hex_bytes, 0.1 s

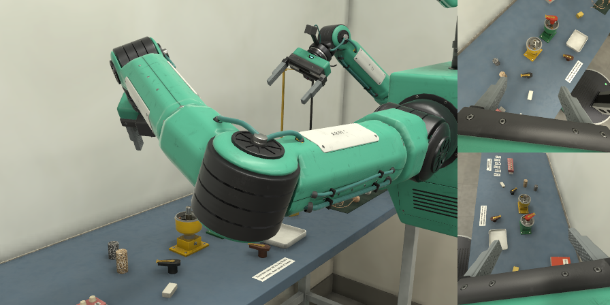R 162 199 1410, -65 65 -40, -71 -33 62, 110. L -127 245 969, 9 80 59, 98 4 -20, 85. Camera 567, 0 26 97, 100 0 0

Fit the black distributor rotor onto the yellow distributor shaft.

7FB7FD7F97FF8008010007F37F786879A7E58823A9
